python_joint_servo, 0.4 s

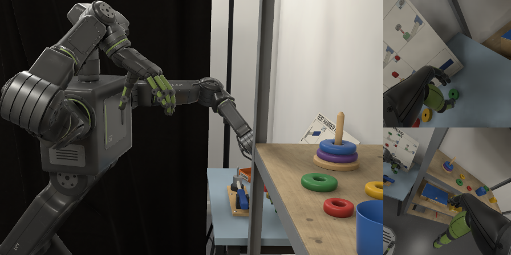R joints 133 63 -66 133 -67 109 -105, 270 -221 424, 0 0 -100, 100 -1 0, 96, tips 15 -12 123, 21 106 124, 4 106 125, -13 107 122, -28 104 102. L joints 90 38 -114 90 -132 54 -96, 590 204 40, 0 0 -100, -98 -18 0, 40, tips 15 -19 124, 24 -74 125, 7 -75 125, -10 -40 66, -21 -39 59. Torso joints 408. Base. Camera 591 -1173 636, -21 94 -25, 98 22 1
right.servo_j([2.323, 1.100, -1.152, 2.316, -1.172, 1.910, -1.837])
right.gripper.move(0.096)
right.move_thumb(0.015, -0.012, 0.123)
right.move_index(0.021, 0.106, 0.124)
right.move_middle(0.004, 0.106, 0.125)
right.move_ring(-0.013, 0.107, 0.122)
right.move_little(-0.028, 0.104, 0.102)
left.servo_j([1.567, 0.657, -1.996, 1.564, -2.296, 0.946, -1.669])
left.gripper.move(0.040)
left.move_thumb(0.015, -0.019, 0.124)
left.move_index(0.024, -0.074, 0.125)
left.move_middle(0.007, -0.075, 0.125)
left.move_ring(-0.010, -0.040, 0.066)
left.move_little(-0.021, -0.039, 0.059)
torso.move(0.408)
base.move(0.000, 0.000, 0.000)

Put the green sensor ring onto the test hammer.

left.servo_j([1.567, 0.665, -1.997, 1.573, -2.301, 0.946, -1.665])
left.gripper.move(0.046)
left.move_thumb(0.015, -0.016, 0.124)
left.move_index(0.024, -0.078, 0.125)
left.move_middle(0.007, -0.078, 0.125)
